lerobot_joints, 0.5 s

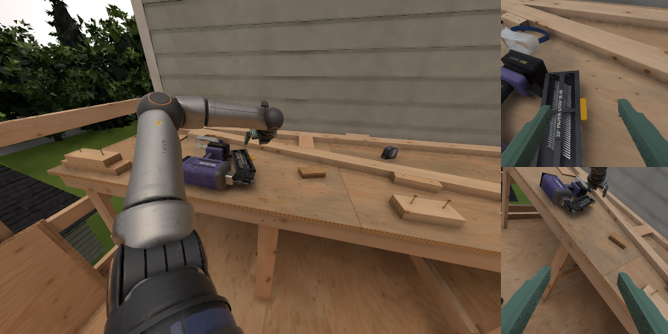R joints 66 35 -21 112 -75 83 -32, 394 -56 266, 11 90 -42, 94 4 33, 80. L joints -16 120 9 94 -116 75 92, 451 639 167, 26 76 -60, 95 -32 0, 80. Torso joints 202. Camera 86 78 427, 44 74 -50, 86 -51 0
{"right_j1.pos": 66.0, "right_j2.pos": 34.5, "right_j3.pos": -21.5, "right_j4.pos": 112.2, "right_j5.pos": -74.7, "right_j6.pos": 83.4, "right_j7.pos": -31.9, "right_grip.pos": 100, "left_j1.pos": -16.0, "left_j2.pos": 119.6, "left_j3.pos": 8.5, "left_j4.pos": 93.9, "left_j5.pos": -116.5, "left_j6.pos": 74.8, "left_j7.pos": 92.0, "left_grip.pos": 100, "t1.pos": 202.0}

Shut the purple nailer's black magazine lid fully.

{"done": true}
